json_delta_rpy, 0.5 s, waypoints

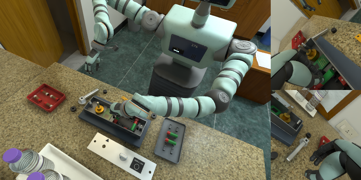R 487 -350 111, 0 0 -100, 99 -15 0, 19, tips 13 24 104, 20 55 105, 6 55 105. L 610 -115 66, 0 0 -100, -12 99 0, 0, tips 12 -34 105, 14 -43 105, 5 -37 60. Base. Camera 852 72 646, -56 -27 -79, -52 85 8

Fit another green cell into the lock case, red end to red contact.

{"right": {"thumb": {"thumb_x": -0.1, "thumb_y": 0.0, "thumb_z": 0.0}, "index": {"index_x": -0.1, "index_y": -0.1, "index_z": -0.4}, "middle": {"middle_x": 0.0, "middle_y": 0.4, "middle_z": 0.1}}, "left": {"position": {"x": -0.6, "y": -0.6, "z": -8.5}, "rotation": {"roll": -0.1, "pitch": -0.1, "yaw": 0.0}, "thumb": {"thumb_x": 0.3, "thumb_y": -5.0, "thumb_z": -1.7}, "index": {"index_x": 1.0, "index_y": 6.1, "index_z": -2.0}, "middle": {"middle_x": 0.0, "middle_y": 0.0, "middle_z": -3.0}}, "base": {"forward": -0.1, "left": -0.1, "turn_left": 0.0}}
